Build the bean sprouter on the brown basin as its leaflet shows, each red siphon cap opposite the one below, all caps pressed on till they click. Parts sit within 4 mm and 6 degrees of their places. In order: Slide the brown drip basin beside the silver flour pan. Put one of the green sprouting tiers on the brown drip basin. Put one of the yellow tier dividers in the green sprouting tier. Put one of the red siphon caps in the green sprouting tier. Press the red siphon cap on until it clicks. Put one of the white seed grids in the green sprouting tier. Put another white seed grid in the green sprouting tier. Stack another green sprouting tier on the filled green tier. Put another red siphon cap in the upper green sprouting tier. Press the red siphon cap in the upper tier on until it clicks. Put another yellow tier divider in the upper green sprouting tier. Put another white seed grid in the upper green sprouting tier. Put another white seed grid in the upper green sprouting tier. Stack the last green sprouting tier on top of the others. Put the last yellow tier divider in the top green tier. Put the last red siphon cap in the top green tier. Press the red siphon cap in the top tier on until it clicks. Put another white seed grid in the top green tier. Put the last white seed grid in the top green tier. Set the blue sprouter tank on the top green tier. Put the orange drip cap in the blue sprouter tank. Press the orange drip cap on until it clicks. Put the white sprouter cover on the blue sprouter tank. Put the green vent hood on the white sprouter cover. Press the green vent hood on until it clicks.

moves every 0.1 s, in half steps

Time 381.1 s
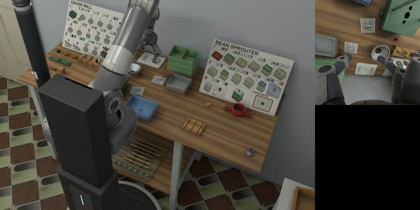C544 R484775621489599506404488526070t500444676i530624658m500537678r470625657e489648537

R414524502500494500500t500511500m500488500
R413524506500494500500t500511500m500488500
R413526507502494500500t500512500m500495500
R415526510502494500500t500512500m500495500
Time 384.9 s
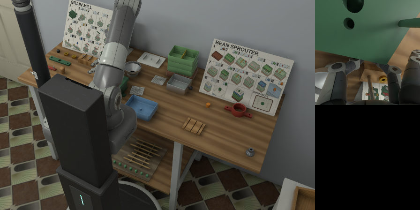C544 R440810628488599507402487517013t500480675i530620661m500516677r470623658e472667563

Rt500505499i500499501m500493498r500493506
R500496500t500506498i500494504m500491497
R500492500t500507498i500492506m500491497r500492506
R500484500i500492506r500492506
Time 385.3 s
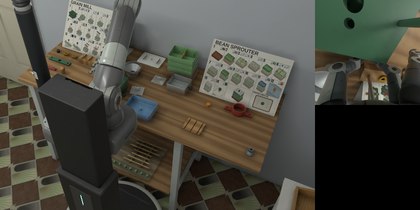C544 R440810628489599507402487517010t500481675i530615665m500514677r470616664e472666563

R500474500i500492505r500492506
R500470500i500492505r500492505
R500470498i500493504r500492505
R500476500i500492504
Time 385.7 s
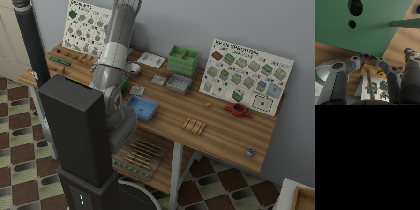C544 R440803628489599507402487517010t500481675i530606671m500515677r470607671e472663560

R500486500t500505498i500493504m500492497r500493504
R500494500i500493503
Rt500505499i500494503m500493498
Rr500497501
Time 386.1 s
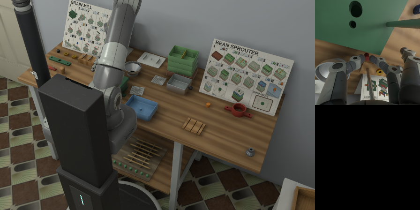C544 R440802628488599507402487517010t500481675i530598675m500515677r470600674e472662559

hold
Ri500498501r500497501
R496484501500498500500t500503499i500501499m500495498
R485456501500496500500t500502499i500505498m500496499r500502499
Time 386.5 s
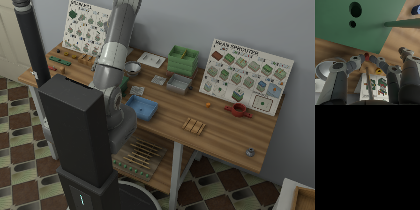C544 R439799628488599507402487516011t500481676i530595676m500515677r470597675e472661558

R471432501500492498500i500509495m500498499r500507496
R455418499498488498500t500501499i500511494r500510495
R439430500498484498500i500510494m500498499r500511494
R422460501498478498500i500509495m500497499r500509495
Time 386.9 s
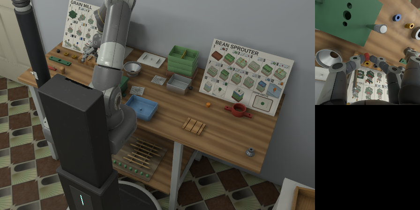C544 R428783628489599506401489505012t500481675i530607670m500516677r470608670e468654553

R418498500498478498500t500504499i500504498m500495498r500504497
R429534500498482498500t500505499i500497502m500493498r500498501
R443562501500484498500i500493504m500492497r500494503
R453582501500486500500i500493504r500492505
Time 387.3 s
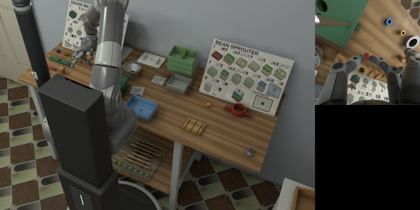C544 R413793628490599503401491491011t500481676i530606671m500515677r470607670e460659559

R463580501500490500500i500493504m500494498r500492505
R478562500t500504499m500495499r500494503
R490538500502498500500t500503499i500499500m500496499r500499500
R496520497t500502499i500503498m500497499r500504497
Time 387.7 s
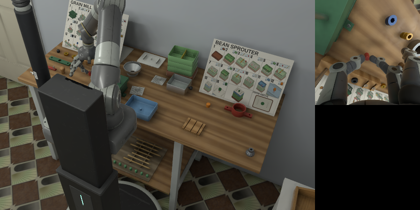C544 R408804628491600503401491488011t500481676i530601674m500515678r470600674e456668566

Rt500501499i500507496m500498499r500508495
R500502498i500509495r500510495
Rt500501500i500510494m500499500r500510494
Ri500508495m500498499r500508495
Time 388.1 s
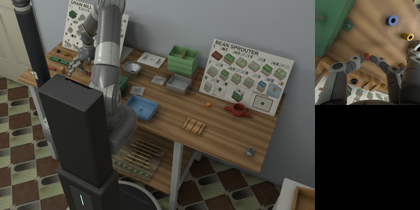C544 R408805627490599503401491488012t500480676i530611667m500516678r470612667e456668567

Rt500503499i500504497m500496498r500502498
R500506502i500499500r500499500
R500516502498498498500t500503499m500497499
R500520502m500497499r500499501
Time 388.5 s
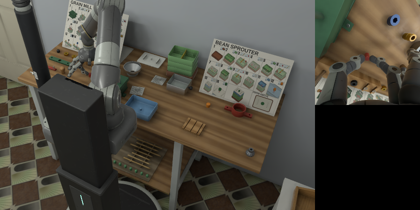C544 R408808628491600502401492487011t500481676i530612667m500515677r470612666e455670567

R498518500t500504499i500498502m500495499r500498502
R500512500i500496503r500496503
R500506500i500495503r500495503
R500504500t500503499m500496498
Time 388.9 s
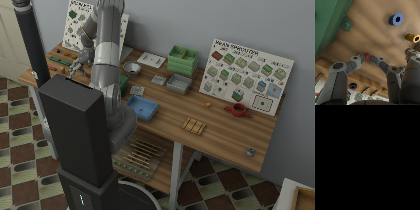C544 R408810628492600502401492487011t500481676i530609669m500515678r470609669e454672569

Rt500502500i500500499m500497499r500499500
Rt500501499i500504498m500498499r500504498
Rt500501500i500506496r500506496
Ri500507496m500498500r500507496
Rt500501500i500501499m500499500r500501499
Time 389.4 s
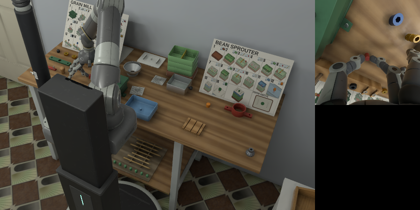C544 R408810628491600502401492487012t500481676i530612667m500516677r470612666e454672569

Rt500501500i500496502m500499500r500496502
Rt500499500m500501500
Rt500497500i500497502m500503500
Rt500495500m500504500
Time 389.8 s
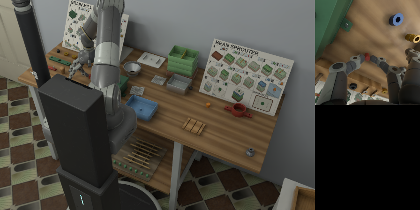C544 R408810628491600502401492487013t500481676i530609668m500517678r470609668e454672569

hold
Ri500506496m500503500r500506496
Ri500511493r500511493
R500494500i500512492m500502500r500513491
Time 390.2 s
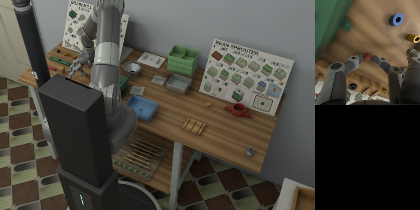C544 R408811628491600502401492487021t500476676i530614665m500521678r470613666e454672569

R500488500i500509493r500510493
R500478500i500505495r500506495
R500470500i500503497
R500468500i500503497r500501499
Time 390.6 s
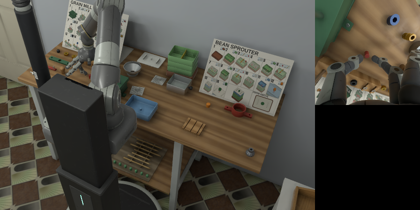C544 R408807628491600503401492487023t500476676i530620661m500522678r470623658e455669567

R500470500i500503497r500504497
R500478498
Ri500503497r500502498
Ri500503497r500501499
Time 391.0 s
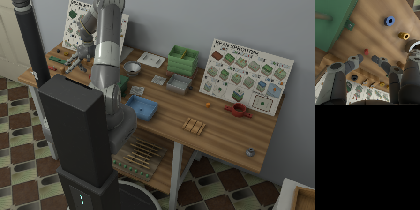C544 R408801628491600503401492487023t500476676i530618663m500522678r470625657e455666565

Ri500503497
hold
Rt500496501i500503497m500504501r500498501
Rt500482505i500497502m500519505r500491507
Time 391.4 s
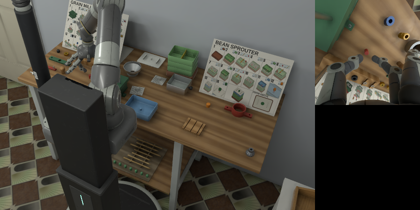C544 R408801628491600502401492487024t500476676i530615665m500522678r470624657e455666565

Rt500460507i500492506m500541506r500479515
Rt500443502i500484509m500558501r500474517
Rt500449497i500481509m500544498r500474515
Rt500465494m500529495
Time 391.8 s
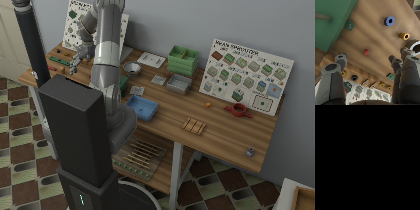C544 R408802628491600502401492487126t500427682i530599675m500576683r470599674e455666565

Rt500481494i500492503m500515495
Rt500489496
hold
Rt500505498i500491500m500493499r500491500
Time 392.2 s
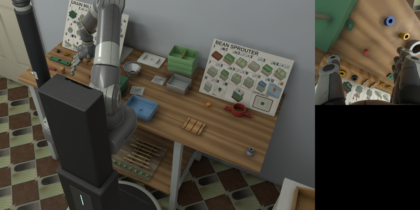C544 R408802628491600502401492487152t500407676i530591678m500590678r470591678e455666565

Rt500511499i500487500m500488500r500487500
Rm500488500r500488500
Rt500509499i500489499m500489499r500489499
R500502500500502498500t500508500i500489500m500489500r500489500
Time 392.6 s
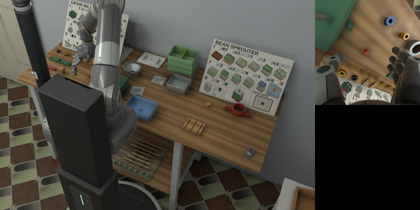C544 R408802628492600502401492487130t500420676i530575678m500574678r470574678e455666565

Rt500508500i500488500m500489500r500489500
Rt500507500i500488500m500488500r500488500
Rt500507500i500488500m500488500r500488500
Rt500508500i500488500m500488500r500488500
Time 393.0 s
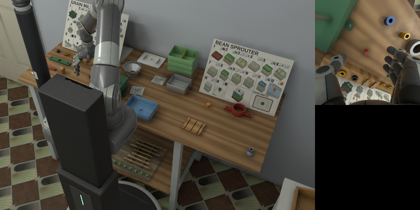C544 R408802628492600503401493488108t500429676i530560678m500560678r470560678e454666565

R500502500500500498500t500509500i500488500m500488500r500488500
Rt500509500i500488500m500488500r500488500
Rt500510500i500488500m500488500r500488500
R500500500502500498500t500511500i500488500m500488500r500488500
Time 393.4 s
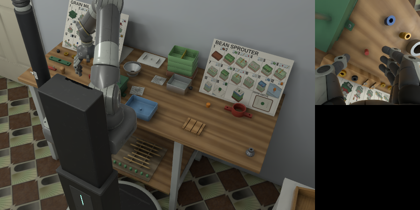C544 R408802628493600503401494488085t500438676i530546678m500546678r470546678e454666565

Rt500511500i500488500m500488500r500488500
Rt500511500i500488500m500488500r500488500
R500502500t500511500i500488500m500488500r500488500
Rt500511500i500488500m500488500r500488500
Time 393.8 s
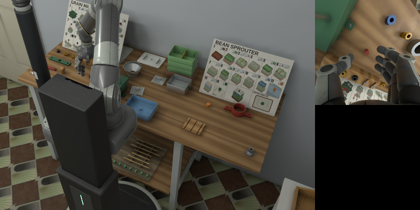C544 R408802628494600504401494488062t500449676i530534678m500534678r470534678e453666565

R500500500500500498500t500512500i500490500m500495500r500490500
Rt500512500i500495500m500495500r500495500
R500500498t500513500i500496500m500496500r500496500
Rt500513500i500498500r500498500
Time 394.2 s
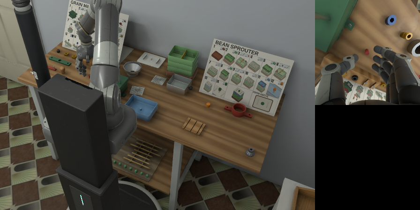C544 R408802628495600504401495488039t500464676i530525678m500526678r470525678e452666565

R500502500t500502499i500499500m500499500r500499500
R500502500500500498500t500503498i500498499m500497499r500498499
Rt500504500i500499500m500499500r500499500
Rt500504500
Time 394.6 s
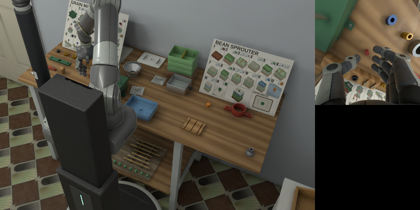C544 R408803628496600504401496488031t500469676i530523678m500523678r470523678e452666565

Rt500505500i500498500m500498500r500498500
R500500500t500507498i500497499m500496499r500497499
Rt500501500i500501500m500501500r500501500
Rt500502500
Rt500500501
hold
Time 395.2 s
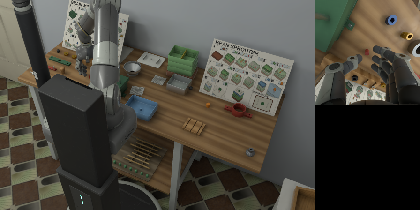C544 R408803628496600504401496488027t500473675i530523678m500523678r470523678e452666565

R500506500
R500518498
R500526498502500500500
R500526500
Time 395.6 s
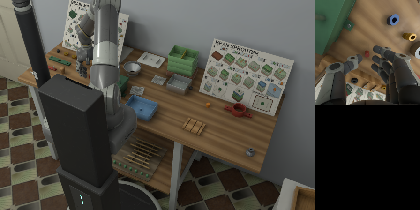C544 R408806628496600505401496488027t500474676i530524678m500524678r470524678e451668566

R500522500
R500518500
R500510500
hold
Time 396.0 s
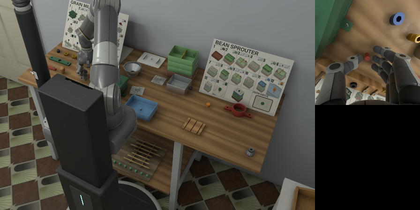C544 R408810628496600505401496488027t500474676i530524678m500524678r470524678e451670568

hold
Rt500504500i500496500m500496500r500496500
Rt500505500m500495500
Ri500495500r500495500
Rt500505500i500495500m500495500r500495500
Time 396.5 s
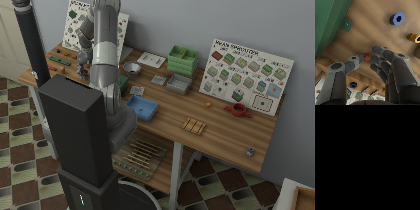C544 R408810628496600505401496488019t500477676i530520678m500520678r470520678e451670568

Rt500502500i500499500m500499500r500499500
Rt500505498i500498499m500498499r500498499
Rt500501500i500499500m500499500r500499500
Rt500503499i500498500m500498500r500498500
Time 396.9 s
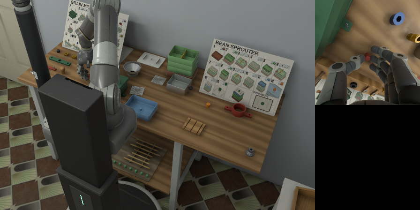C544 R408810628496600505401496488014t500481675i530518677m500518678r470518677e451670568

Rt500505499i500497500m500497500r500497500
Rt500506498i500497499m500496499r500497499
R500498500t500506498i500497499r500497499
R500480500t500504499m500496499
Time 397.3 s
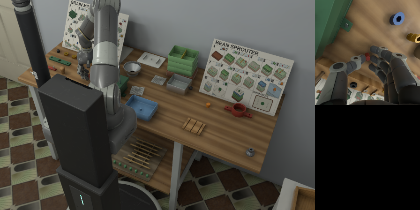C544 R408810628496600505401496488011t500483675i530515677m500517678r470515677e451670568

R504456499t500502500i500499500r500499500
R519428496500502498500t500501500m500497499
R538408491i500501501r500501501
R557398489498504498500t500501500
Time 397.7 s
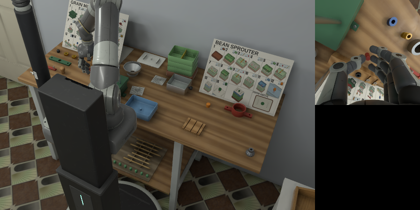C544 R412795627496600506401497488011t500483675i530514677m500518678r470514677e454660561

R574398486499508496500t500499500
R589406485499510496500
R597418484499510496500i500501500m500498499r500501500
R598426489499510496500m500498500
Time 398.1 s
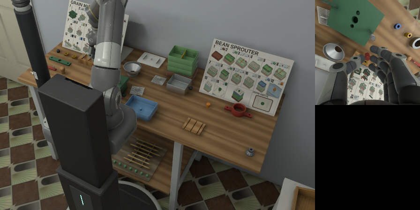C544 R431775624500600506400500495012t500481675i530515678m500517678r470515678e462647546

R596436490497510495500m500499500
R601458493497510493500
R611482497499512494500
R620496499499512494500
